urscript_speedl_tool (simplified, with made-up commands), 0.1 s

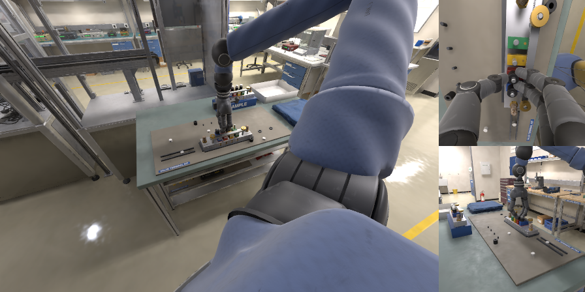R 18 491 646, 0 100 0, 37 -1 -93, 10, tips 0 -17 176, 15 16 178, -15 14 178. Base. Head -48 44. Camera 586, 0 70 72, 100 0 0

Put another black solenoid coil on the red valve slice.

speedl(in_tool([0.000, 0.000, 0.000, 0.00, 0.00, 0.00]), a=5)
rq_move(255)
set_thumb([0.000, -0.011, 0.005])
set_index([0.000, 0.011, 0.005])
set_middle([0.000, 0.000, 0.000])
set_base([0.000, 0.000, 0.00])
set_head([0.00, 0.00])
